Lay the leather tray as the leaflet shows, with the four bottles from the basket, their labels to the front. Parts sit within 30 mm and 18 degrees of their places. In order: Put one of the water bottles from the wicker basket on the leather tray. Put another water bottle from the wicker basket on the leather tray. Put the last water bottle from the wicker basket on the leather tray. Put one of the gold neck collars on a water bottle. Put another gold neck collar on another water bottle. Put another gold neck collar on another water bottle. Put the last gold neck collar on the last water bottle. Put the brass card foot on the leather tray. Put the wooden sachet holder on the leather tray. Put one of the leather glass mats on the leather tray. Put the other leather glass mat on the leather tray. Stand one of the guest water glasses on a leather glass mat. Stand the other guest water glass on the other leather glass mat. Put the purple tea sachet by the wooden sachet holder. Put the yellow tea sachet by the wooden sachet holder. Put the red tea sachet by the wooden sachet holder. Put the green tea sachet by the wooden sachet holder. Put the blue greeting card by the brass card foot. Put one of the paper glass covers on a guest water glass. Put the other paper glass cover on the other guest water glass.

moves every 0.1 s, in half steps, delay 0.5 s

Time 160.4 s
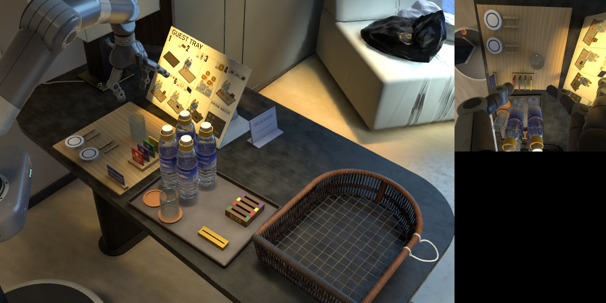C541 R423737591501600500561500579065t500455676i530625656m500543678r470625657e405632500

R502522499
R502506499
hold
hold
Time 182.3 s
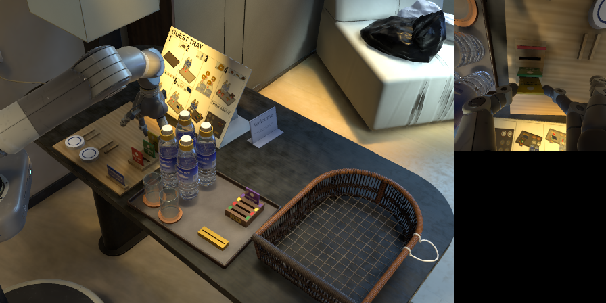C541 R439766576499600502424498565047t500464676i530615665m500534678r470613666e427652488

R518388471e467454470
R529396455e468458462
R542416437498500501500
R555440420
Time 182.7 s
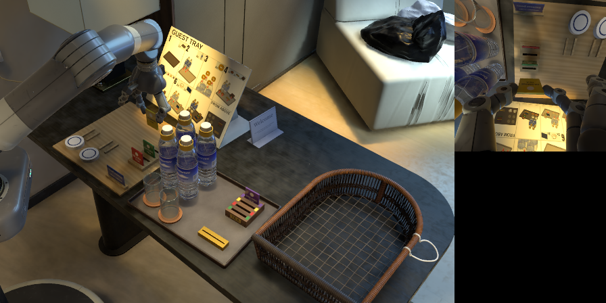C541 R439744575499600502424498565047t500464676i530611668m500534678r470609669e422643484

R563464408
R570480404
R575490407498498501500e503502448
R583492414e510510457
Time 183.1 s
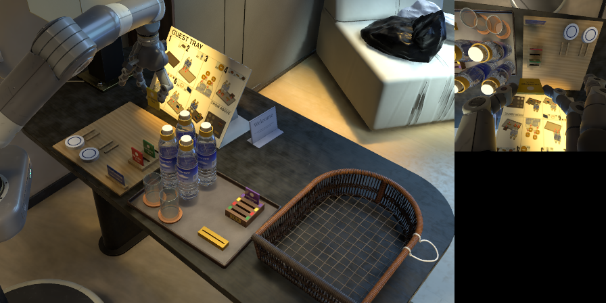C541 R445718566499600502424498565047t500464676i530608670m500534678r470608669e413630473

R589494419e512514470
R592492426499500498500e517518479
R597492436
R602494439
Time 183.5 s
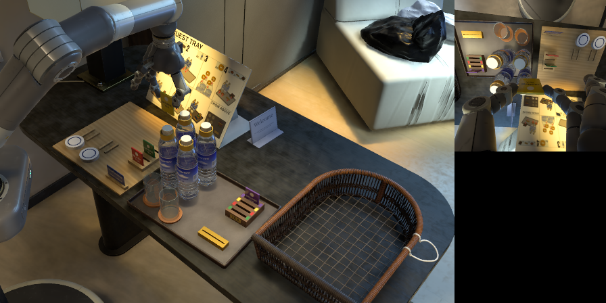C541 R460712545498600502423498564047t500464676i530608670m500534678r470608669e411628461

R606498444
R605506449499498498500
R600528453
R591552458
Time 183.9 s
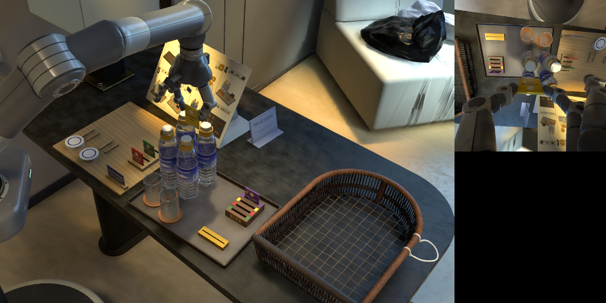C541 R480711529498600502423498564047t500464676i530608670m500534678r470608669e415632456

R573578467e545568506
R552598475
R530612487
R516616495
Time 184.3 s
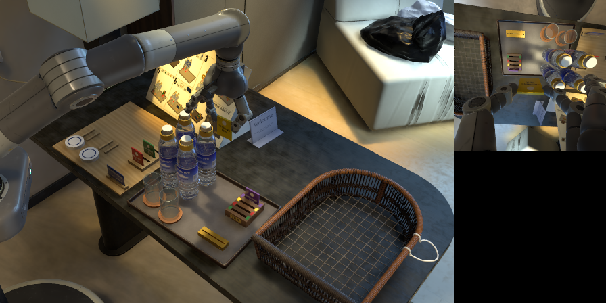C541 R503713517498600502422498563047t500464676i530608670m500534678r470608669e424642459

R506618501
R500612503e522550483
R497598502
R498580501
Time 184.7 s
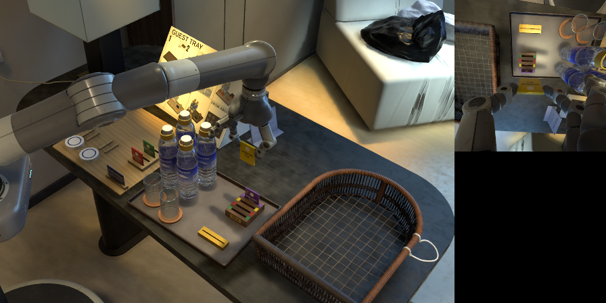C541 R515730511498600501422498563047t500464676i530608670m500534678r470608669e431653460

R500560500
R498542501
R498520501
hold
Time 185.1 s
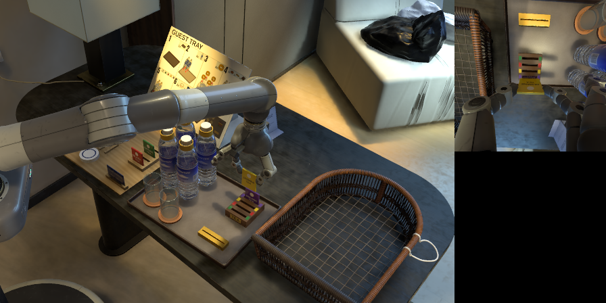C541 R516757511498600501422498563047t500464676i530608670m500534678r470608669e437667457

hold
hold
R502506499501498502500
R500512497502498503500
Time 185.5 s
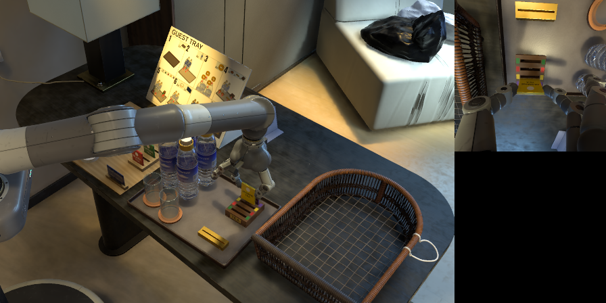C541 R516767511499600501422498563047t500464676i530608670m500534678r470608669e438671457

R500514497
R502512499503500500500
R500516500
R500524500
R500530500
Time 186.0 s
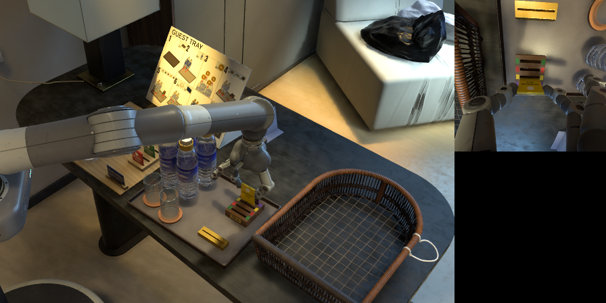C541 R516768511498600502422497562047t500464676i530608670m500534678r470608669e439672457

R500528500
R500514500
hold
hold
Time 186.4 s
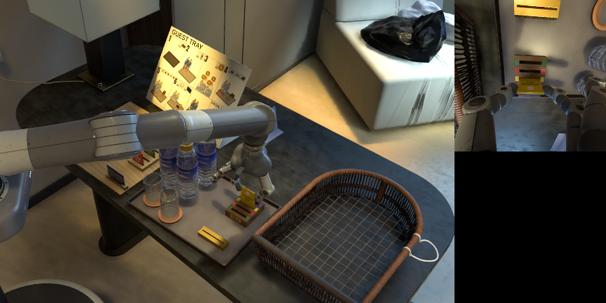C541 R516771510497600503422496562047t500464676i530608670m500534678r470608669e439675456

hold
R502502499t500503499m500495499
Rt500501500m500498500
Rt500499500m500501500
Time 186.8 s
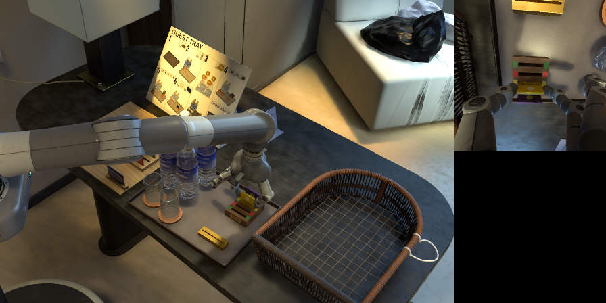C541 R516776510497600503422496562047t500464676i530608670m500534678r470608669e440676457

R499500498t500498500m500502500
R499498498t500496500m500503500
R500494500t500495500m500504500
R498474501t500495500i500508494m500504500r500508495
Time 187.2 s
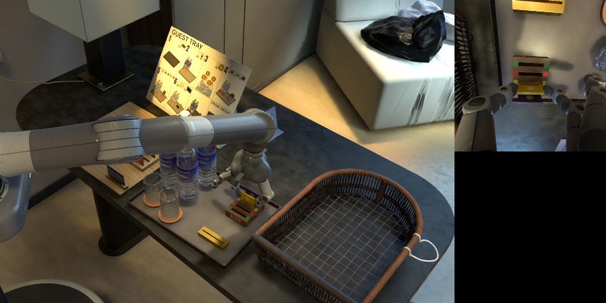C541 R517776510497600503422496562048t500464676i530608670m500535678r470608669e440677457

R498448501i500512491r500512491
R500416500i500513490r500513491e489460499
R500394500i500510493r500509493e486454501
R500382500i500506495r500506495e482448506
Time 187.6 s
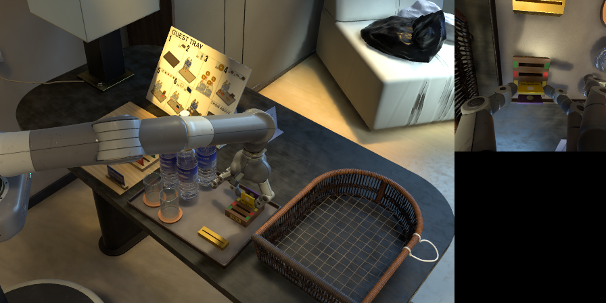C541 R517776510497600503422496562053t500461676i530608670m500537678r470608669e440676456

R498376501e480444513
R490376507i500502499e478444514
R478380514r500503497e474444512
R457392523r500505496e468438507
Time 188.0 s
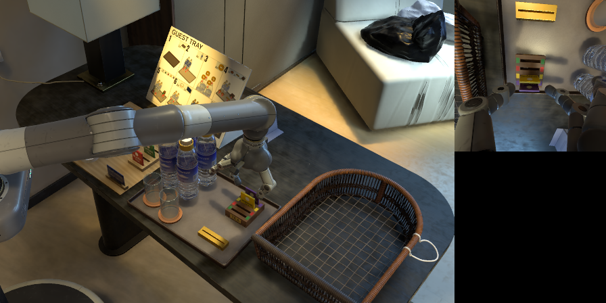C541 R517762510498600503422496562059t500458676i530619661m500540678r470620661e438670456

R437406533498502501500e461434502
R416432545r500503497e458436495
R401460556e457442490
R396484558498502501500e461450489
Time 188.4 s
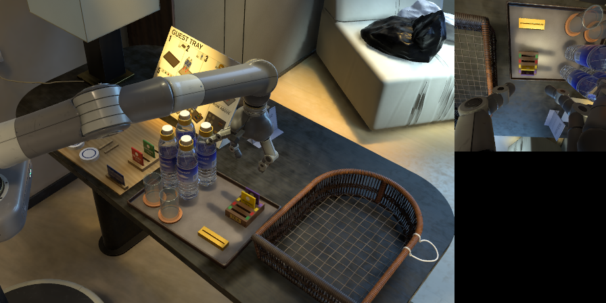C541 R514732512498600504422496562060t500458676i530625657m500540678r470621660e432655458

R392498560e464458492
R391506559e468464497
R390510560e471470502
R390510560500502500500e475472507
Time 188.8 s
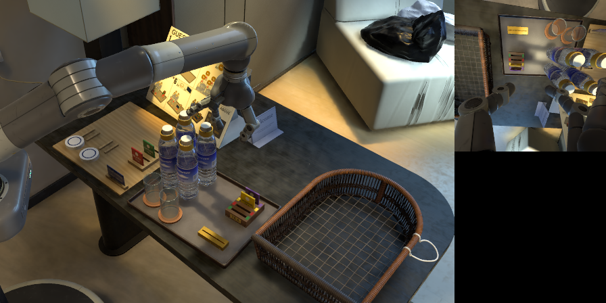C541 R500717520498600503422497563060t500458676i530625657m500540678r470625657e425644457

R392510560
R392512560
R394518559500500503500
R396532558500502503500
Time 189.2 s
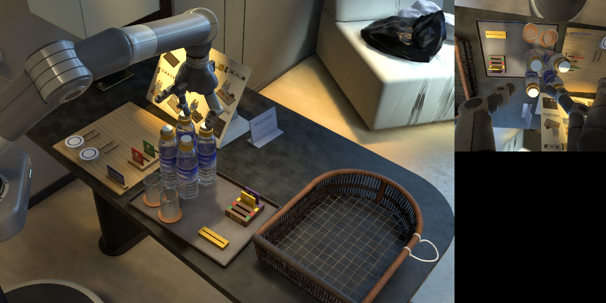C541 R473717535498600502423497564060t500458676i530625657m500540678r470625657e415632456

R403548554
R419572545e518516529
R434592536e530530532
R455606524e537538535
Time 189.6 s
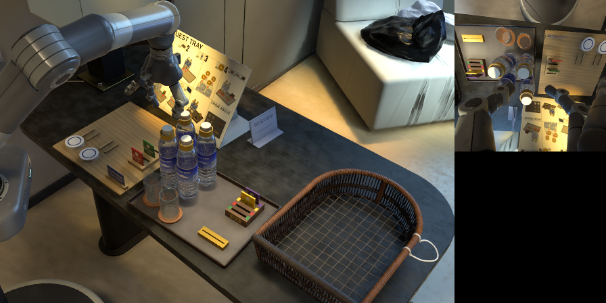C541 R452719546499600501424498565060t500458676i530625657m500540678r470625657e410627459

R471612515e540544532
R488604507e538544526
R498588501e533540520
R502564499502500499500e524532515
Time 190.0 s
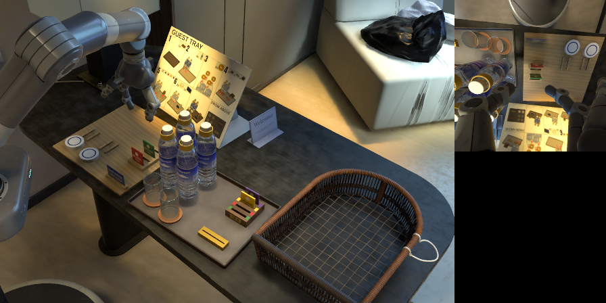C541 R432732557499600501424498565060t500458676i530625657m500540678r470625657e410627466

R502544499
R500522500
hold
hold
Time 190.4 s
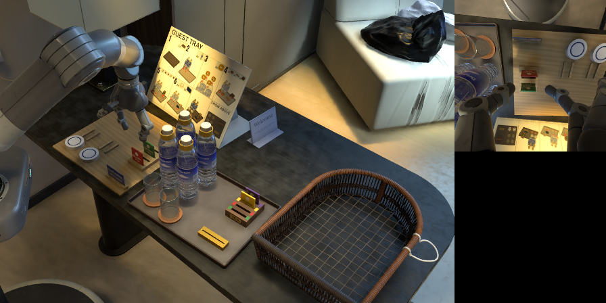C541 R426755561498600501424498565060t500458676i530625657m500540678r470625657e418636474

hold
hold
R500518500
R501536502
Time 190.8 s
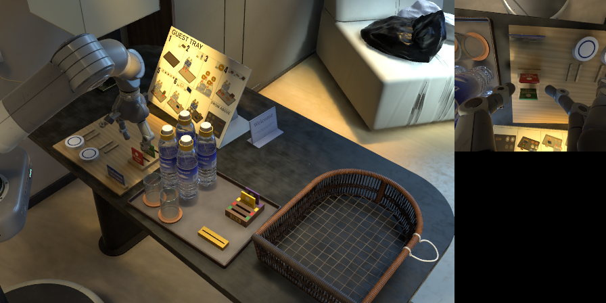C541 R426764561498600501424498565060t500458676i530625657m500540678r470625657e422641477

R501544502
R500544500
R500536500
R500526500
R500514500
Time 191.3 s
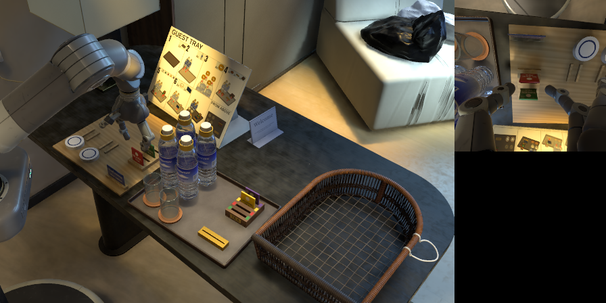C541 R426766561498600501424498565060t500457676i530625657m500540678r470625657e423643478

hold
hold
hold
Rt500504500m500496500
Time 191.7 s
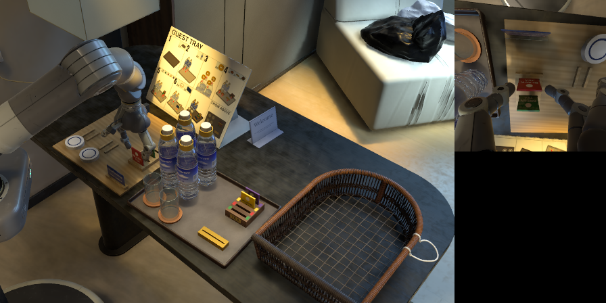C541 R426774561498600501424498565060t500458676i530625657m500540678r470625657e425647480

Rt500505500m500495500
Rt500505500m500495500
Rt500505500m500495500
Rt500505500m500495500
Rt500505500m500495500
Rt500502499i500498501m500496499r500498502
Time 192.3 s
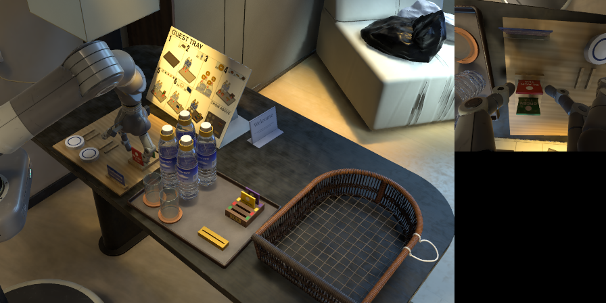C541 R426776561498600501424498565059t500458676i530625657m500540678r470625657e426648481

Rt500503499i500493506m500494498r500493506
R500496500i500493506r500493506
R500474500t500505499i500493505m500493499r500492506
R500448497i500492506m500494499r500492506
R503420490i500492506r500492505e479460466
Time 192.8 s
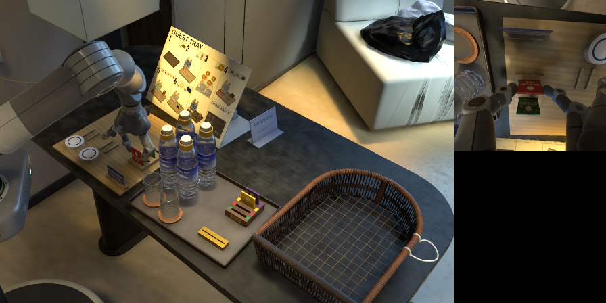C541 R426776561498600501424498565048t500464676i530625657m500535679r470625657e426647481

R508400481r500493505e471452452
R516394462e462444438
R525398440e455444426
R533412422
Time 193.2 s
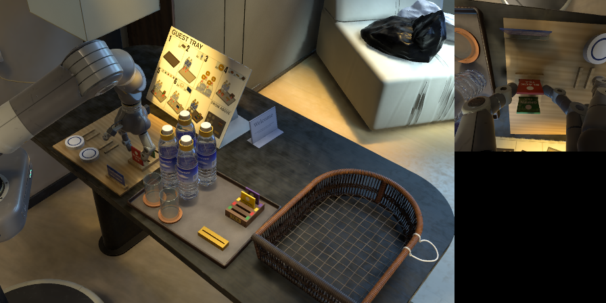C541 R427772561499600501424498565047t500463676i530616664m500534678r470617663e424644479

R538426408498498501500
R547440403
R558448402e461480426
R572452409e475492438
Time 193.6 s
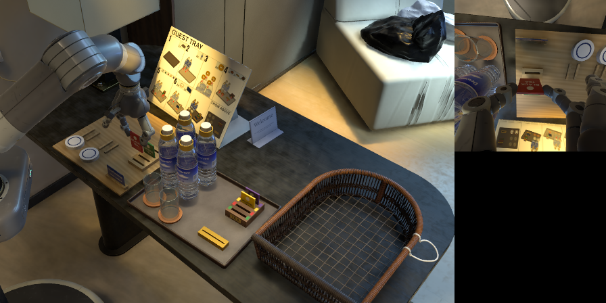C541 R428754556499600502424498565047t500464676i530610668m500534678r470610668e418635470

R586452421498500501500
R598454437498498501500
R607460448
R614462458
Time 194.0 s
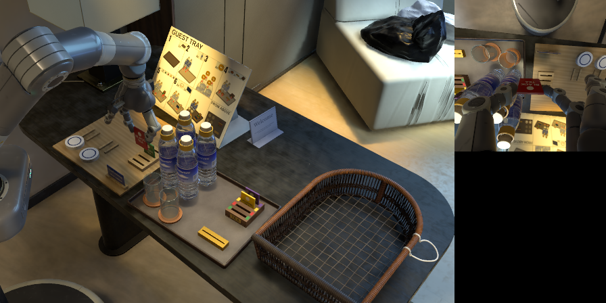C541 R438735535499600502423498564047t500464676i530609669m500534678r470609669e405624448

R616464467
R617468475e546538520
R618474480499498498500e554544527
R621488480e556550537
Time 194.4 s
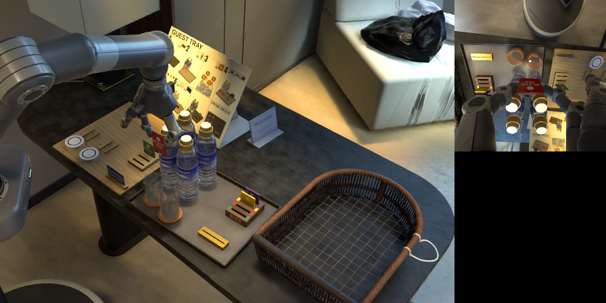C541 R457725519498600502423497563047t500464676i530609669m500534678r470609669e404626441

R618508480e560558542
R605544482e558568536
R586578484e554572527
R557604489e543568510
